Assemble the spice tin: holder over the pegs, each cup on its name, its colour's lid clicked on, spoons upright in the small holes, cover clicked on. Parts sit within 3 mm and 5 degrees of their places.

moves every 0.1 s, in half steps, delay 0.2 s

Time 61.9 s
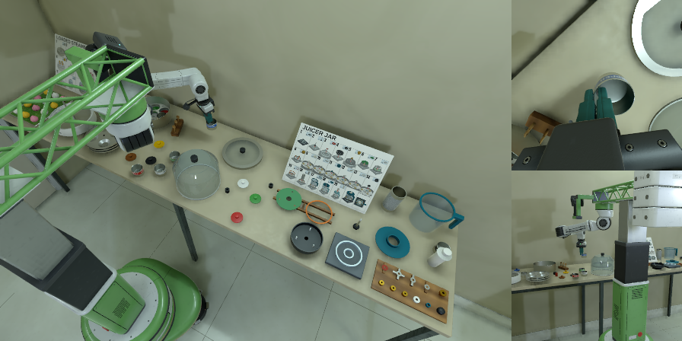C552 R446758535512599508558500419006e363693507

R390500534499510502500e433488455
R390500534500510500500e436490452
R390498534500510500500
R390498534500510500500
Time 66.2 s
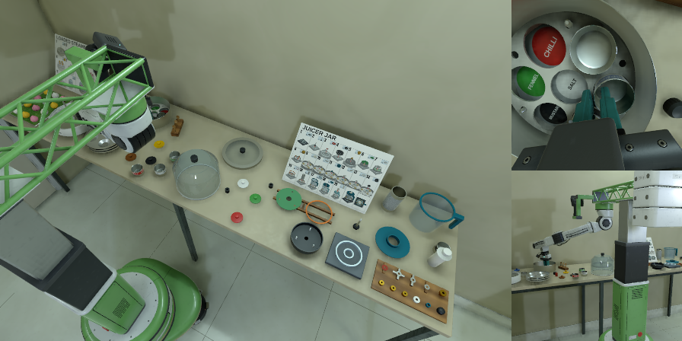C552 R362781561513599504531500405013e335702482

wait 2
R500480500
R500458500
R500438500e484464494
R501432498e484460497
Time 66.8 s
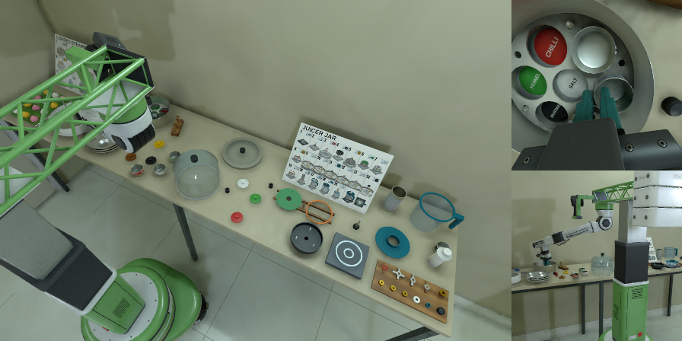C552 R362778562513599504531500405013e335701481

R500442500502500501500e487466497
R500460500e491478498
R500478500e496488499
hold
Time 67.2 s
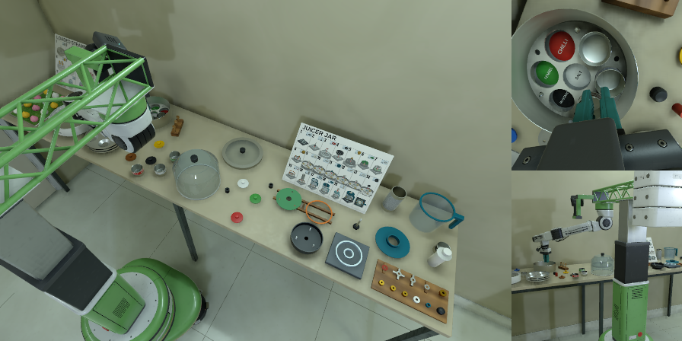C552 R362766561512599505531501405013e332694481

hold
hold
B499501500
B496506500
B492512499
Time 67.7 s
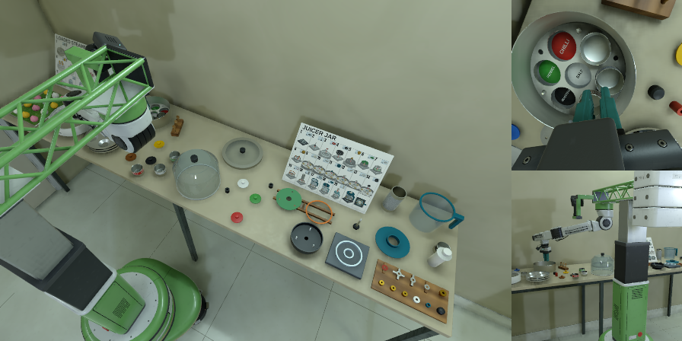C552 R362764562513599505531501405013e331692481

B487517499
B483521499
B480526498
B478530498
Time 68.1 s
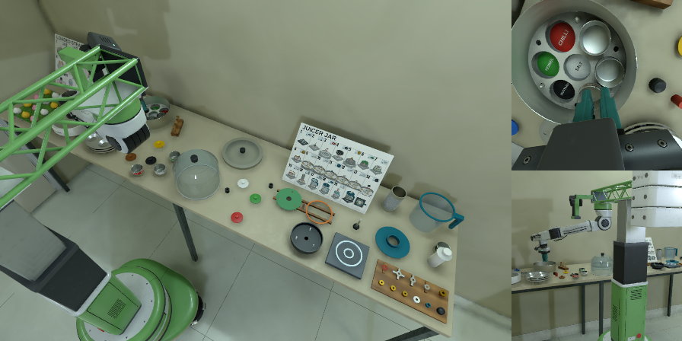C552 R356764560513599505531501405013e325692480

B476532498
B474534498
B473535498
B474534498
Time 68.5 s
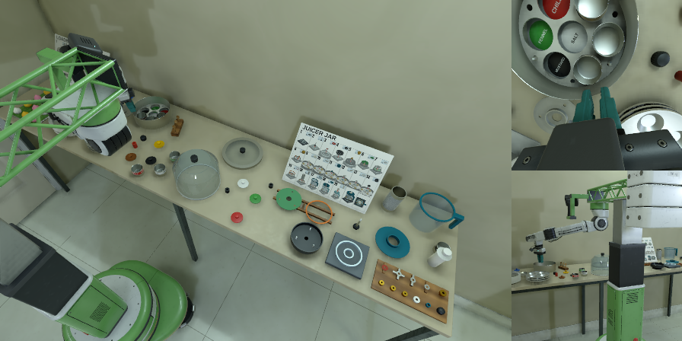C552 R341764557513599505530501405013e310692477

B476532498
B478530498
B480526498
B484521499
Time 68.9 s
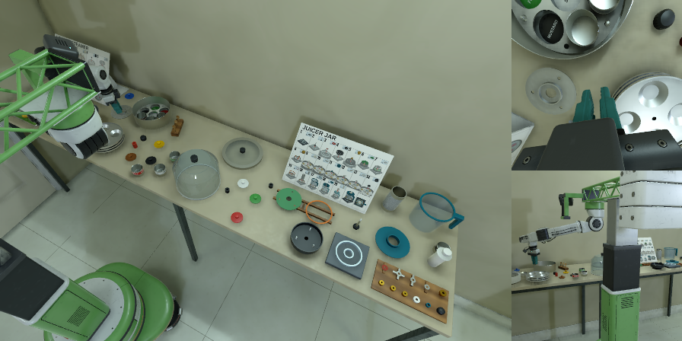C552 R324764554513599505530501405013e293692473

B488516499
B492510499
hold
hold
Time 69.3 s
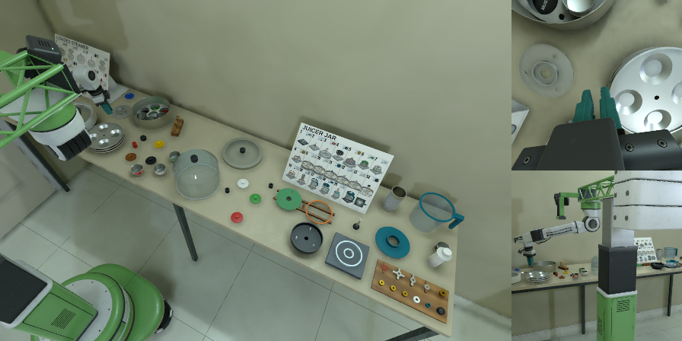C552 R313764552513599504529500404013e282692471

hold
hold
hold
hold
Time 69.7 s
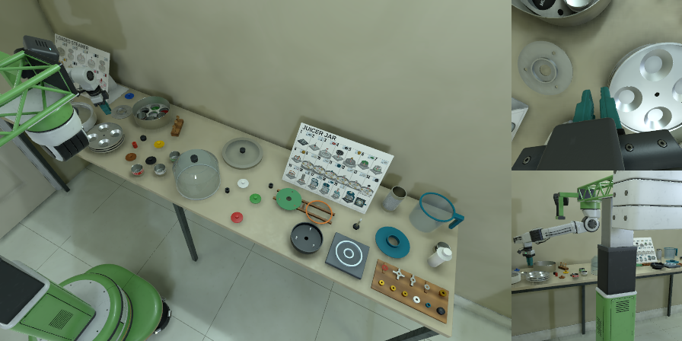C552 R312764551513599504529501404013e280692471

R517500483500496500540
R536500465499492502540
R555500447499488502540
R568498435499486502540e485496481
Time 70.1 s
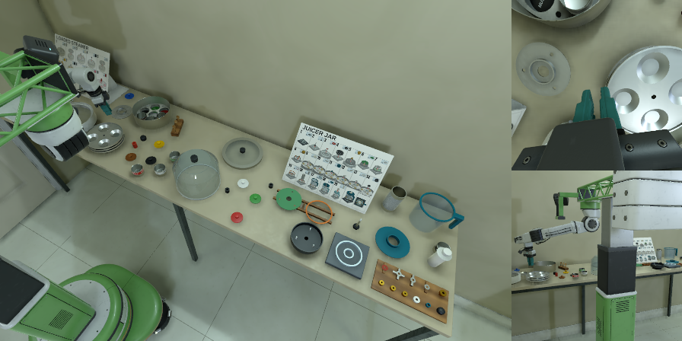C552 R315764549512599505531500405013e280692470

R575498427499484502540e486494482
R577498427497484503540e492496491
R579500425497484503540e497502495
R579500425497484503540e502502501
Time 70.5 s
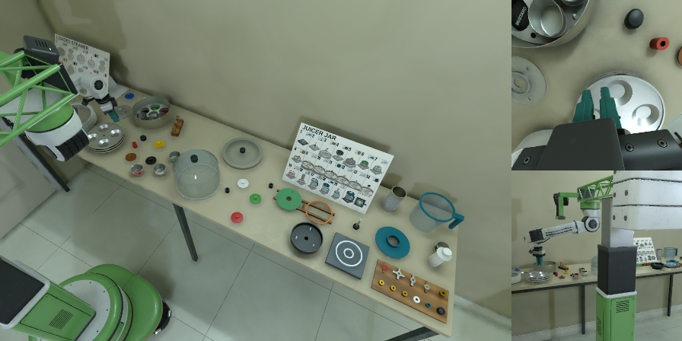C552 R329764535510599505541501409017e277692466

R577500424497484503536e506504508
R577500427496484502500e511506515
R576500426496484502500
R577500424497484503500
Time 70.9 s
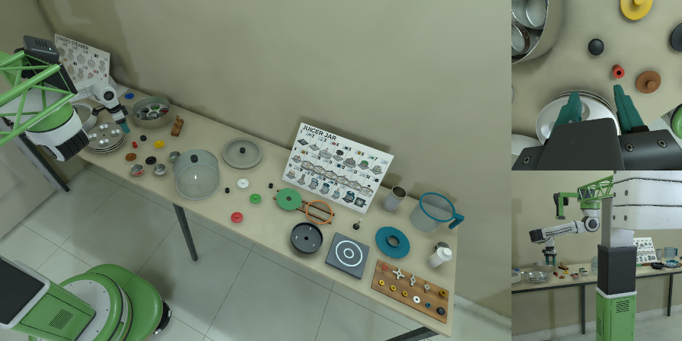C552 R346764519507600505552501414053e277692466

R579500425497484503500
R577498427499484502500
R577500427499484502500e544520541
R577500424496484502500
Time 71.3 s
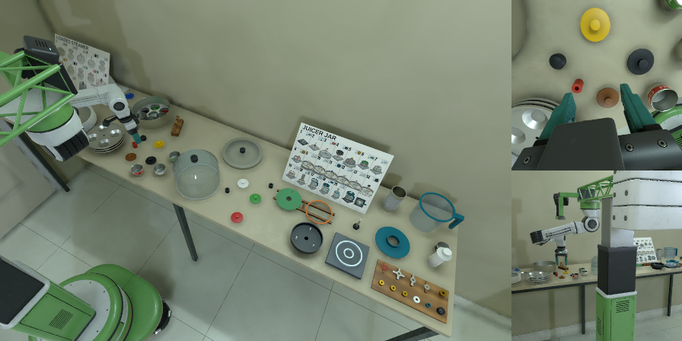C552 R362764504505600504561500421066e282695471

R577500424496484502500
R576500426497482503500
R577506427497482503500
R574516431496482502500
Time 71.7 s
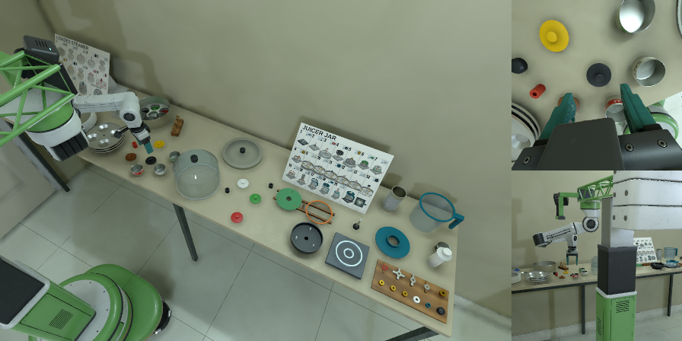C552 R376764490503600503569500428066e292701480

R559532442496482502500
R543546458497484503500
R525548474499488502500e530532499
R511540488497492500500
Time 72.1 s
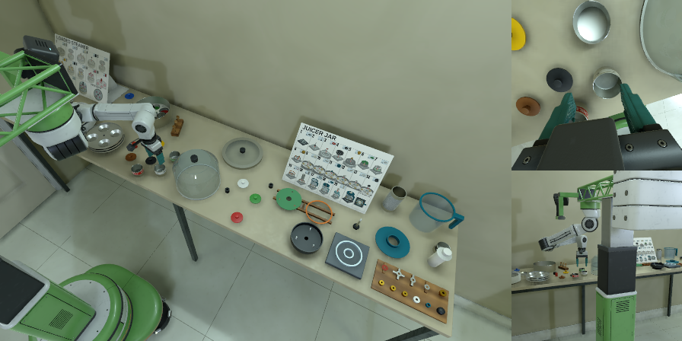C552 R392769475501600501579500439066e309712487

R503522497
hold
R500500500
hold
